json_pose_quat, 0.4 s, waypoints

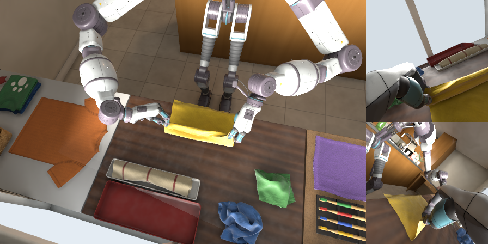R 681 -152 869, -3 46 -89, -45 78 43, 0, tips 20 53 153, 31 66 156, 6 61 155. L 678 165 866, 23 -20 -95, -97 -1 -23, 0, tips 21 -48 154, 31 -61 155, 6 -57 153. Base. Camera 1101 118 1812, -42 -17 -89, -26 96 -7
{"right": {"position": [0.681, -0.152, 0.869], "rotation": [0.039, -0.230, 0.943, 0.237], "gripper": 0.000, "thumb": [0.020, 0.053, 0.153], "index": [0.031, 0.066, 0.156], "middle": [0.006, 0.061, 0.155]}, "left": {"position": [0.678, 0.165, 0.866], "rotation": [0.010, -0.694, 0.704, -0.153], "gripper": 0.000, "thumb": [0.021, -0.048, 0.154], "index": [0.031, -0.061, 0.155], "middle": [0.006, -0.057, 0.153]}, "base": [0.000, 0.000, 0.000]}

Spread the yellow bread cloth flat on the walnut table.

{"right": {"position": [0.716, -0.152, 0.869], "rotation": [0.039, -0.230, 0.943, 0.236], "thumb": [0.025, 0.082, 0.140], "index": [0.029, 0.043, 0.145], "middle": [0.007, 0.050, 0.149]}, "left": {"position": [0.715, 0.167, 0.866], "rotation": [-0.042, -0.703, 0.702, -0.099], "thumb": [0.025, -0.081, 0.140], "index": [0.028, -0.041, 0.145], "middle": [0.007, -0.051, 0.149]}}
